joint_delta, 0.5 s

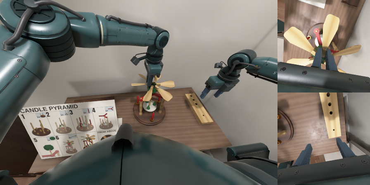R joints 92 84 -97 109 -92 86 26, 381 -429 223, 0 -1 -100, -2 -100 1, 70. L joints 110 -13 -113 63 119 -81 159, 461 -105 281, 0 8 -100, 100 3 0, 12. Torso joints 439. Base. Head -7 48. Camera 108 -10 605, 66 -8 -74, -12 -99 0

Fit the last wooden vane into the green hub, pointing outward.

R500500500499500500500500 L489499495502493509502495
